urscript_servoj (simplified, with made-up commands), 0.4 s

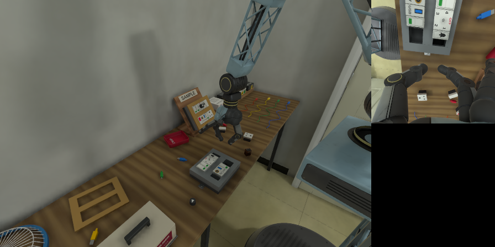R joints -25 31 -11 132 20 18 -19, 513 122 917, 0 1 -100, 97 26 0, 23, tips 0 -25 175, 30 121 160, 0 21 178, -30 123 159. Torso joints 572. Camera 87 687 1431, 67 -52 -53, -62 -79 -2
servoj([-0.4311, 0.5384, -0.1953, 2.3099, 0.3511, 0.3161, -0.3303])
rq_move(216)
set_thumb([0.000, -0.025, 0.175])
set_index([0.030, 0.121, 0.160])
set_middle([0.000, 0.021, 0.178])
set_ring([-0.030, 0.123, 0.159])
set_torso([0.572])

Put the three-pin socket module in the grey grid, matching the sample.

servoj([-0.1747, 0.5308, -0.1600, 2.3273, 0.2775, 0.3054, -0.5449])
rq_move(157)
set_thumb([0.000, -0.044, 0.176])
set_index([0.030, 0.125, 0.157])
set_middle([0.000, 0.039, 0.178])
set_ring([-0.030, 0.124, 0.157])
